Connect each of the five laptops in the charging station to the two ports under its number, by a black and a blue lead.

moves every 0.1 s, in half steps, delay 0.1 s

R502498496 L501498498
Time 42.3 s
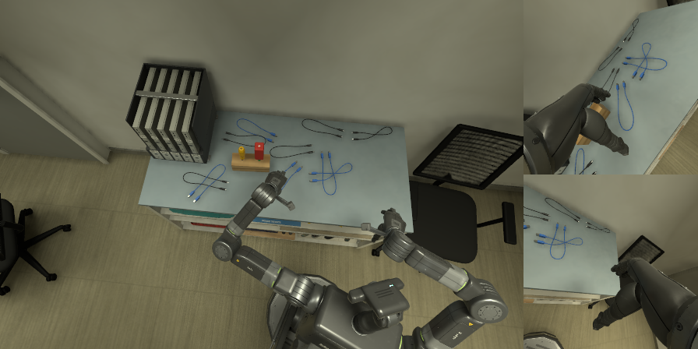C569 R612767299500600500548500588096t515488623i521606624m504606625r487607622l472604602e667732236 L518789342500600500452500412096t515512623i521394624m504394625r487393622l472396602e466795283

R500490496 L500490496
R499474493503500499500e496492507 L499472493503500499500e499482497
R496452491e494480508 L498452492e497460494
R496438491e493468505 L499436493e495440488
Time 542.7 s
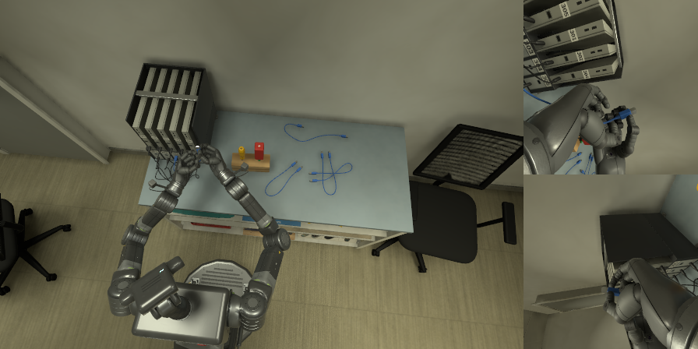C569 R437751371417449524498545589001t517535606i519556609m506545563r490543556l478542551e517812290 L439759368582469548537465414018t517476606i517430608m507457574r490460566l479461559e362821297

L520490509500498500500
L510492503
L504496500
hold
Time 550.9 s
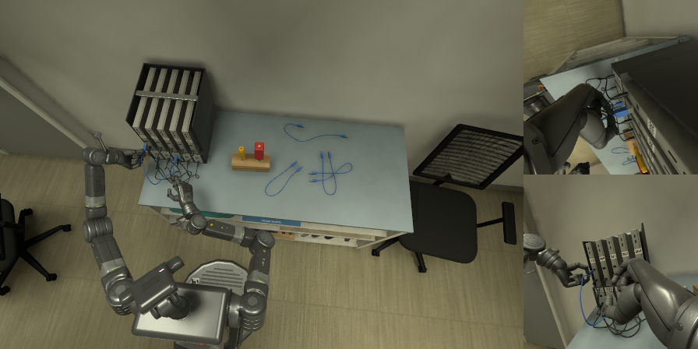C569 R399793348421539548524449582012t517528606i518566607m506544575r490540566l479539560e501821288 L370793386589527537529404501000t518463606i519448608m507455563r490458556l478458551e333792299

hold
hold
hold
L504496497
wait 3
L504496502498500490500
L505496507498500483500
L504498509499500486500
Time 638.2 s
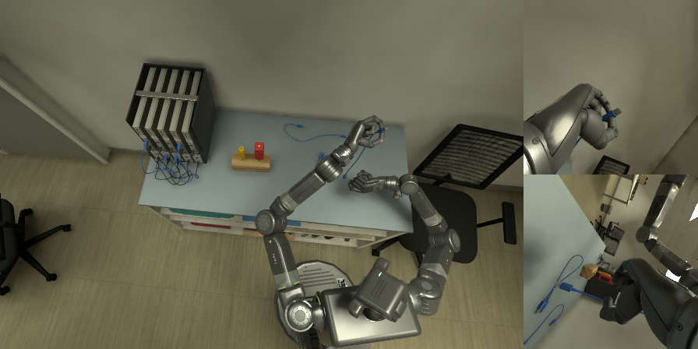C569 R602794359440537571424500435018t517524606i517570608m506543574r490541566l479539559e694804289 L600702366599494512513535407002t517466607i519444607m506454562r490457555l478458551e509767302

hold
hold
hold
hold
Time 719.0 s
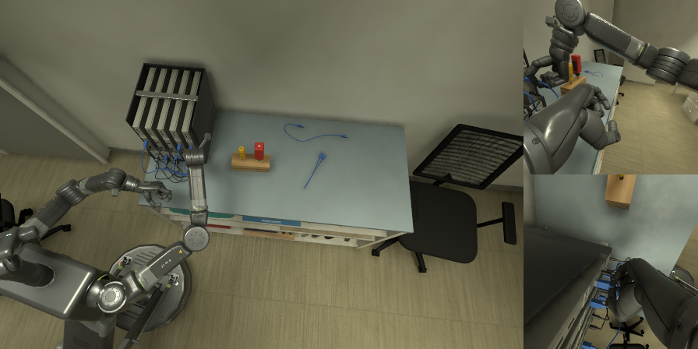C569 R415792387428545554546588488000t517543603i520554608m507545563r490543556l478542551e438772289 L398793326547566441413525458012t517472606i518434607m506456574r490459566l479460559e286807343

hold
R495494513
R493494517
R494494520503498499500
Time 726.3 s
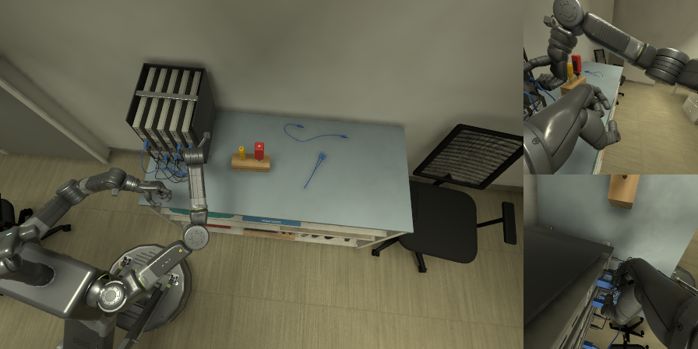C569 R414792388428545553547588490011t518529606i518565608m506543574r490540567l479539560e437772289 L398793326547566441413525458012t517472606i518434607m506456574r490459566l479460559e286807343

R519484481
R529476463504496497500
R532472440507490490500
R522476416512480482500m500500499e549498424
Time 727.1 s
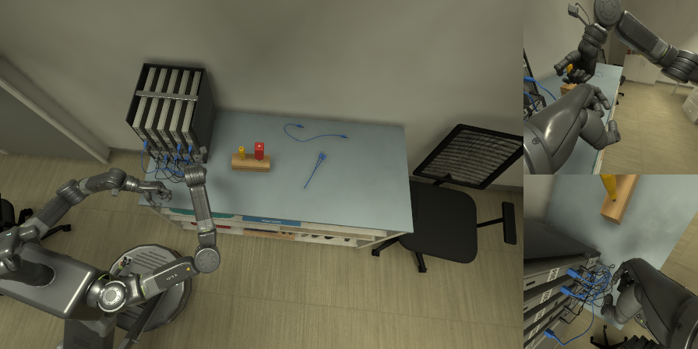C569 R419788362426552543563576515011t518529606i518565608m506544574r490540567l479539560e451773267 L398792326547566441413525458012t517472606i518434607m506456574r490459566l479460559e286807343

R494498474
hold
hold
hold
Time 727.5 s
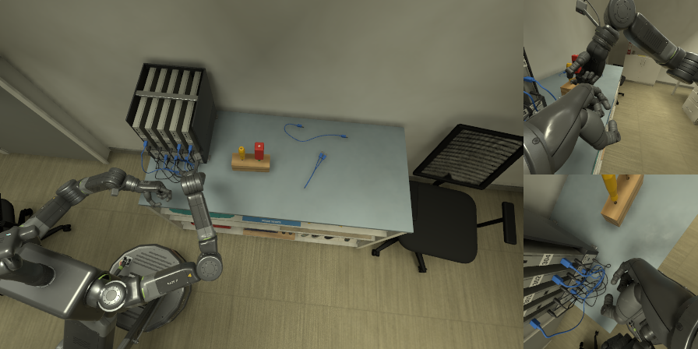C569 R419788360427554541564575517011t518529606i518565608m506544574r490540567l479539560e452773264 L398793326547566441413525458012t517472606i518434607m506456574r490459566l479460559e286807343

R498496499
hold
R498496499
R498496499 L496496498
hold
R498496499
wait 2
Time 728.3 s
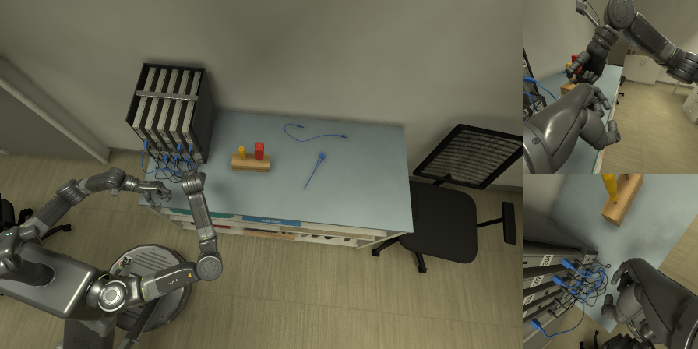C569 R419788360426554541564575517011t518529606i518565608m506544574r490540567l479539560e452773264 L398792326547566441413525458012t517472606i518434607m506456574r490459566l479460559e286807343

B501498500
B502493499
B505486498
B508478497
B510471496
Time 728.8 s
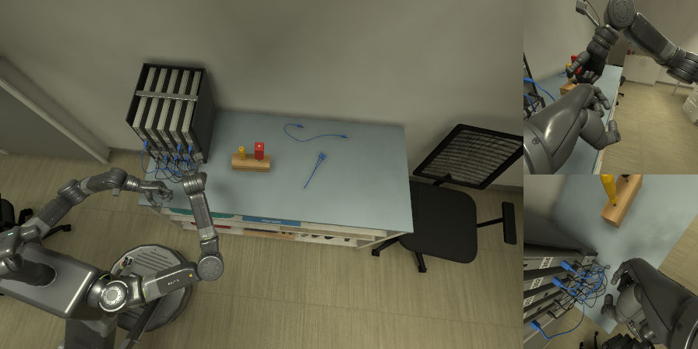C569 R425787360427554542565575517011t518529606i518565608m506544574r490540567l479539560e457773263 L403792326547566441413525458012t517472606i518434607m506456574r490459566l479460559e292807343

B512464495
B515458494
B517451493
B519446492
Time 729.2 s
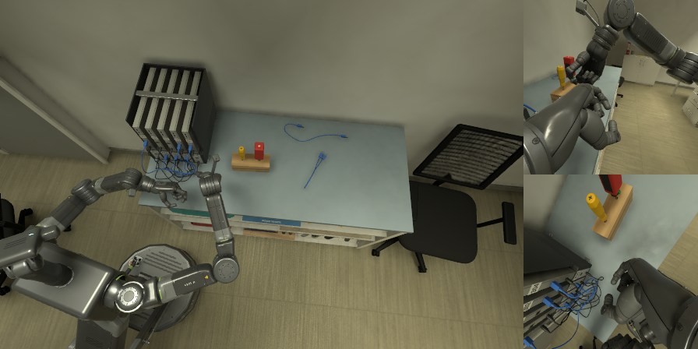C569 R442787358427554543565575516011t518529606i518565608m506544574r490540567l479539560e476773261 L420792325546566440412525460012t517472606i518434607m506456574r490459566l479460559e311807344

B520442491
B521439491
B522435491
B523433491
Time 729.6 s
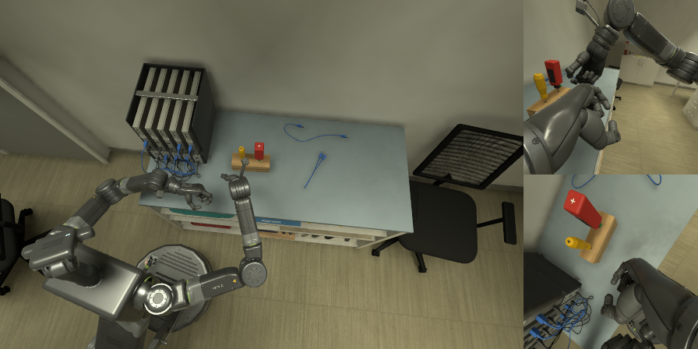C569 R475788355429554545565575514011t518529606i518565608m506544574r490540567l479539560e503773257 L452792322544566439411525462012t517472606i518434607m506456574r490459566l479460559e341807344

B523434490
B523433490
B523433490
B523435491
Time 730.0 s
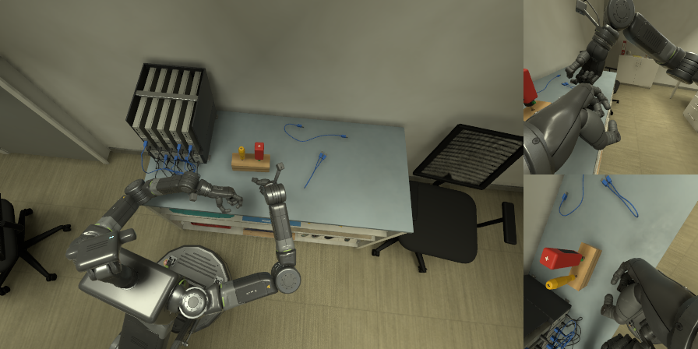C569 R503788351430554547565575512011t518529606i518565608m506544574r490540567l479539560e533773251 L480792318543566438410525465012t517472606i518434607m506456574r490459566l479460559e373807343

B521438491
B520441492
B519445492
B518451493
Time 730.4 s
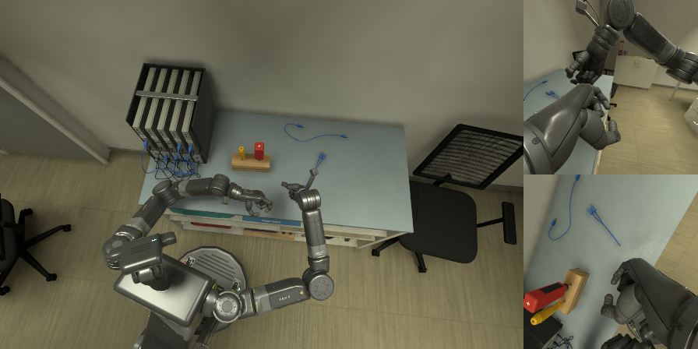C569 R536788345431554549566575511011t518529606i518565608m506544574r490540567l479539560e559773246 L512792314541566437409525467012t517472606i518434607m506456574r490459566l479460559e402807342

B515456494
B513463495
B511469496
B508477496
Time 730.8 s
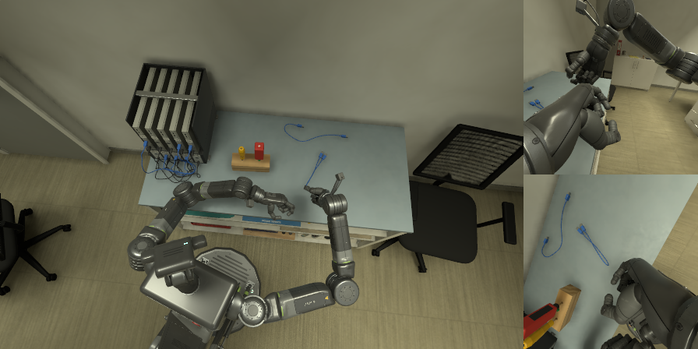C569 R554788342432554549566575510011t518529606i518565608m506544574r490540567l479539560e576773243 L529792311540566436408525468012t517472606i518434607m506456574r490459566l479460559e420807341

B505484498
B503492499
B502496500
B504493498
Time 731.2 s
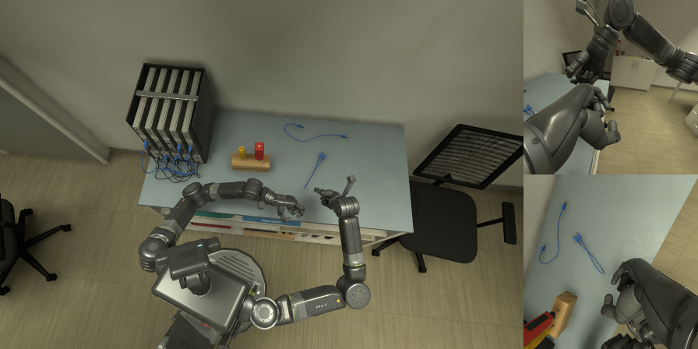C569 R560788341432554550566575509011t518529606i518565608m506544574r490540567l479539560e581773242 L535792310540566436408525469012t517472606i518434607m506456574r490459566l479460559e425807340

B507485498
B511476496
B515469496
B519462494
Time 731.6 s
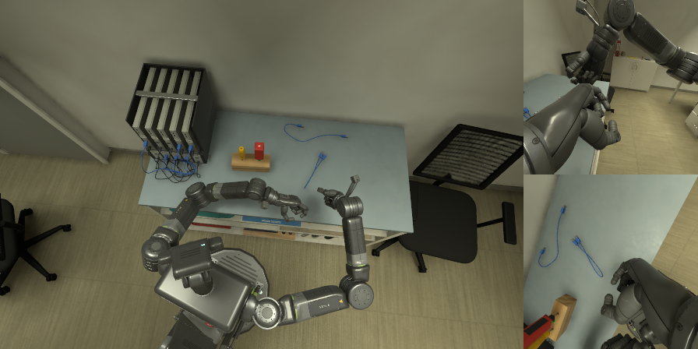C569 R570787340433554551566575509011t518529606i518565608m506544574r490540567l479539560e591773240 L545792309539566436408525470012t517472606i518434607m506456574r490459566l479460559e436807340

B522456494
B524450493
B527445492
B528442491
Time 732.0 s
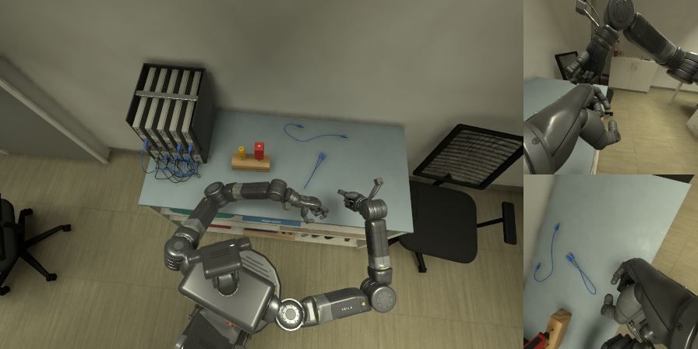C569 R595788338434554552566575507011t518529606i518565608m506544574r490540567l479539560e613773237 L569792307538566435408525472012t517472606i518434607m506456574r490459566l479460559e461807340

L499498497 B530438491
B531435491
B532434490
B532434490
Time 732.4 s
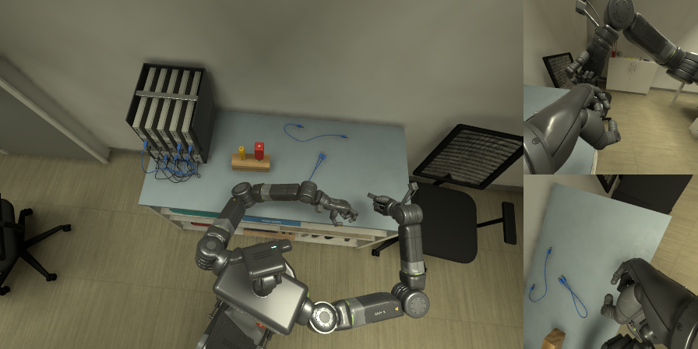C569 R624788334435554553566575506011t518529606i518565608m506544574r490540567l479539560e643773233 L597792304536566434407525474012t517472606i518434607m506456574r490459566l479460559e493807340

B532435490
B531436491
B529439491
B529440491
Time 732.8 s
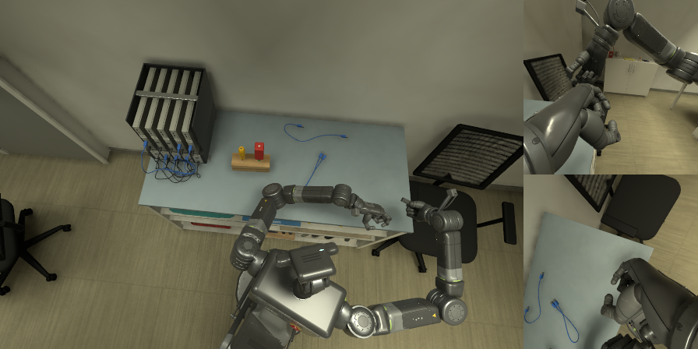C569 R660787328436554555566575504011t518529606i518565608m506544574r490540567l479539560e673773227 L632792299534566433406525477012t517472606i518434607m506456574r490459566l479460559e526807339

B526446492
B524450493
B521457494
B518463494
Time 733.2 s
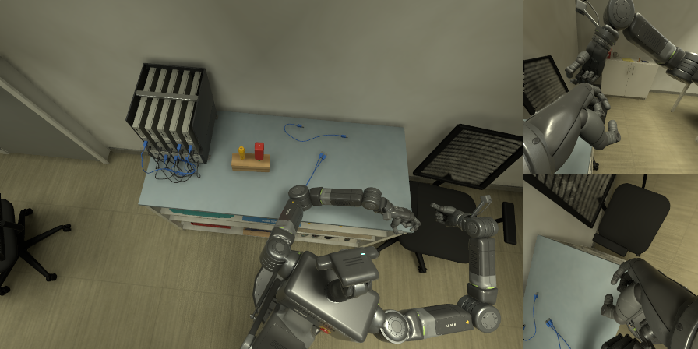C569 R686788323438554557566575502011t518529606i518565608m506544574r490540567l479539560e696773222 L658792295533566432406525479012t517472606i518434607m506456574r490459566l479460559e551807337

B515470495
B511477497
B508485498
B504493499
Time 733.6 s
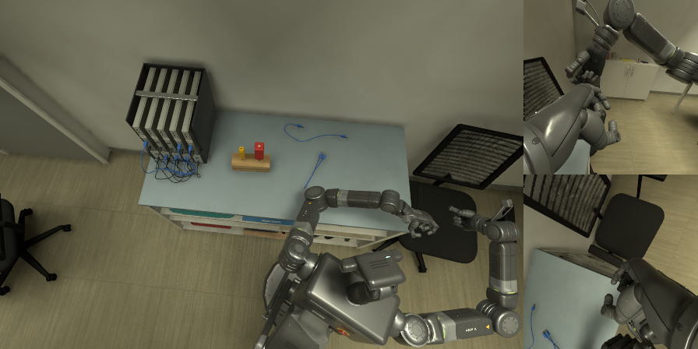C569 R698788321438554557566575502011t518529606i518565608m506544574r490540567l479539560e707773220 L669793293532566432405525480012t517472606i518434607m506456574r490459566l479460559e564807336

hold
hold
hold
hold
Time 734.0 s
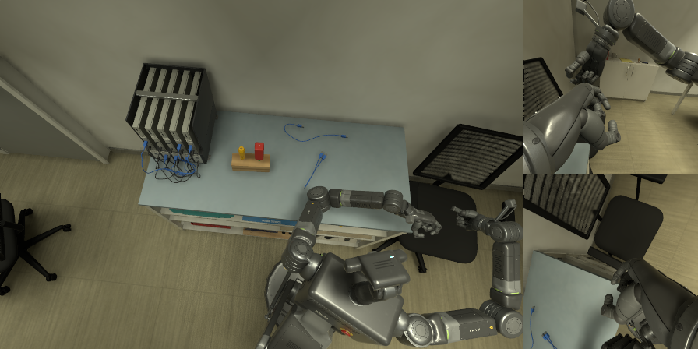C569 R698787321438554557567575502011t518529606i518565608m506544574r490540567l479539560e707773220 L669792293532566432405525480012t517472606i518434607m506456574r490459566l479460559e564807336

hold
hold
hold
hold
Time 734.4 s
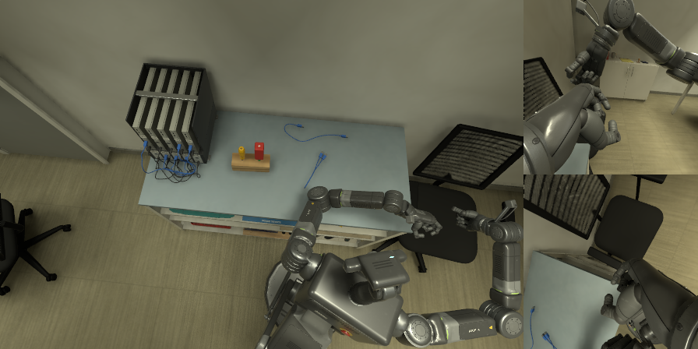C569 R699788321438554558566575501011t518529606i518565608m506544574r490540567l479539560e708773220 L670792293532566432405525480012t517472606i518434607m506456574r490459566l479460559e565807336

L487502520501494503500
R498498499 L476508544503488506500
L460516579504480509500
L451522601505476512500
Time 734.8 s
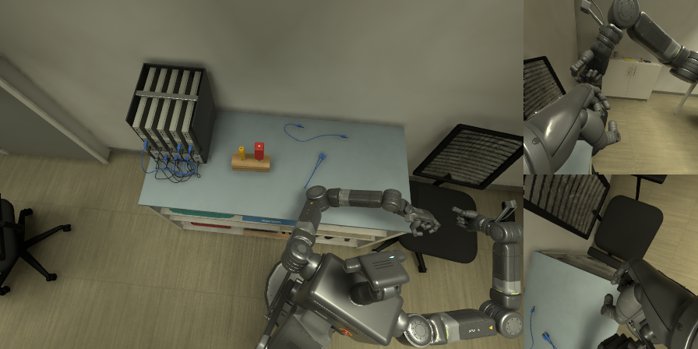C569 R699788321438554558566575502011t518529606i518565608m506544574r490540567l479539560e708773220 L668794298533567434406523475012t517472606i518434607m506456574r490459566l479460559e560807338

L444526617505472516500
L442528621507470517500
L441526623508468518500
L442528621509470516500
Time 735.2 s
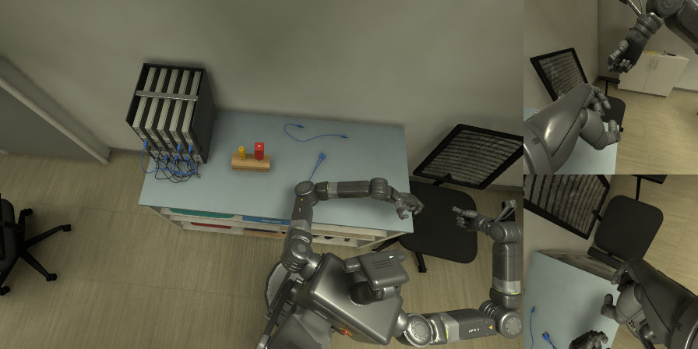C569 R699788321438554558566575502011t518529606i518565608m506544574r490540567l479539560e708773219 L656800324539574445411514456012t517472606i518434607m506456574r490459566l479460559e546806343

L440526625507470517500
L440528625507470517500
L441528623507468517500
L442528621508468515500e455478512
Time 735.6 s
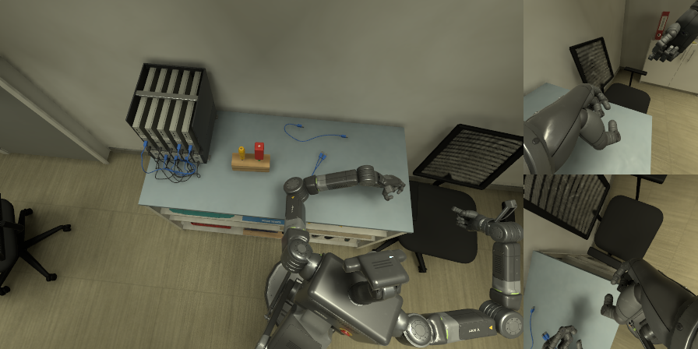C569 R699788321438554558566575502011t518529606i518565608m506544574r490540567l479539560e708773219 L647805345540580455419507442012t517472606i518434607m506456574r490459566l479460559e535803346

L442526621508468515500
L440528625508468518500
L442528621508470518500
L444528622508470518500
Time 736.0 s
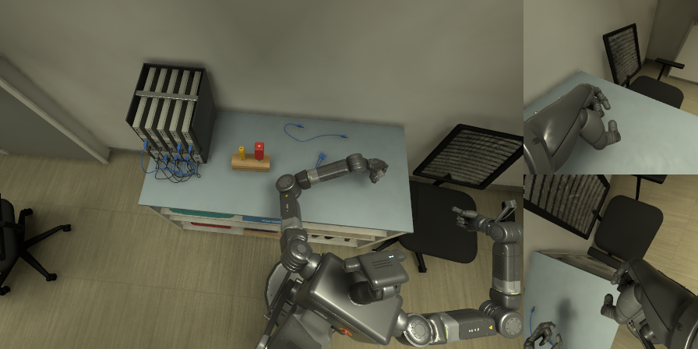C569 R699788321438554558566575501011t518529606i518565608m506544574r490540567l479539560e708773219 L635812372538587469434502425012t517472606i518434607m506456574r490459566l479460559e529799348

L444528622508470515500
L444528622508468515500
L444528622508468515500
L444526622508468518500
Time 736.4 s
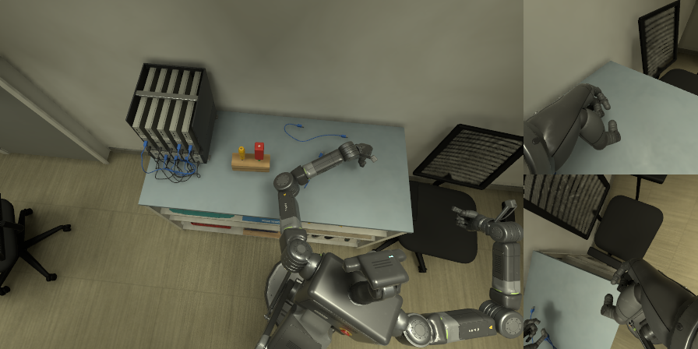C569 R699788321438554558566575501011t518529606i518565608m506544574r490540567l479539560e708773219 L625817393535591479449499414012t517472606i518434607m506456574r490459566l479460559e528796349

L445528620508470518500e525474509
L446526623508468518500e534470509
L448528619508468515500e545470508
L452526611508470515500
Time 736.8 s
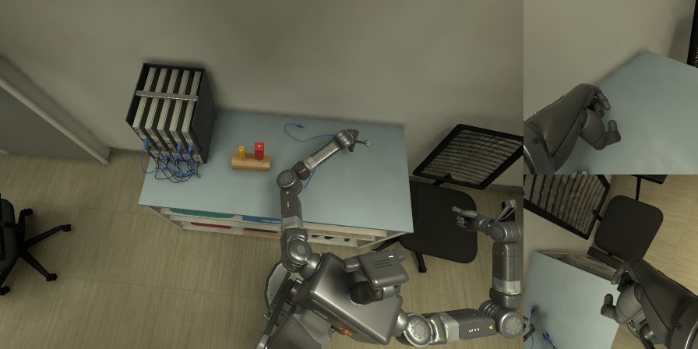C569 R699788321438554558566575501011t518529606i518565608m506544574r490540567l479539560e708773219 L613824420526596490470498405012t517472606i518434607m506456574r490459566l479460559e534791350

L459520589507478513500
L473512563506484510500
L486506535504490505500
hold
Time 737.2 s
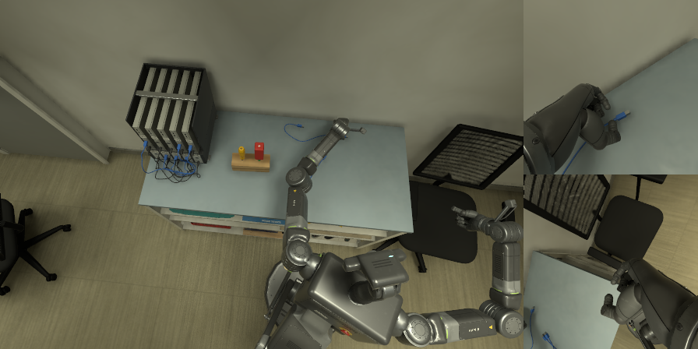C569 R699788321438554558566575501011t518529606i518565608m506544574r490540567l479539560e708773219 L607827435520598496482499402012t517472606i518434607m506456574r490459566l479460559e543786351

hold
hold
hold
hold
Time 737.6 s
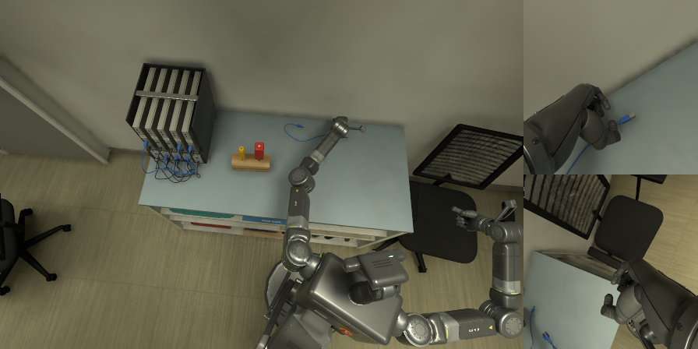C569 R699788321438554558566575501011t518529606i518565608m506544574r490540567l479539560e708773219 L607827435520598496482500402012t517472606i518434607m506456574r490459566l479460559e543786351

hold
L499498497
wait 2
L506514497
L513530493
L516546491
L515546492
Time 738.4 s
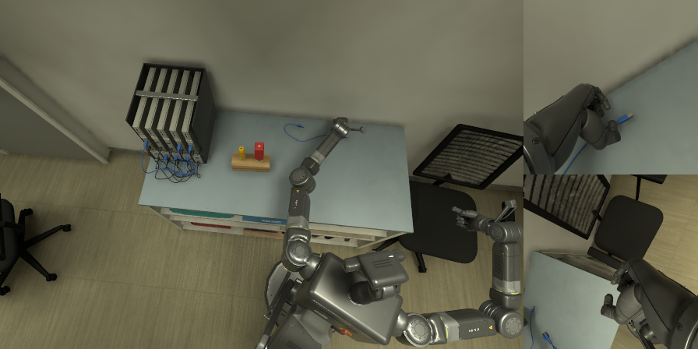C569 R699788321438554557566575501011t518529606i518565608m506544574r490540567l479539560e708773219 L609832434521598496482500402012t517472606i518434607m506456574r490459566l479460559e545788350

L512540495
L508530498
L505522496
L502520496
